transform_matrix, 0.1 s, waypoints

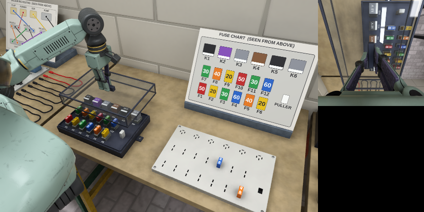R 629 144 150, 1 0 -100, -100 -2 -1, 16. Base. Camera 80 -411 675, 65 39 -65, 47 -88 -5
matrix: 0.016 -1.000 0.006 0.629 -1.000 -0.016 0.004 0.144 -0.004 -0.006 -1.000 0.150; gripper: 0.016
base: 0.000 0.000 0.000

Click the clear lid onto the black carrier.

matrix: 0.016 -1.000 -0.003 0.584 -1.000 -0.016 -0.003 0.143 0.003 0.003 -1.000 0.140; gripper: 0.000
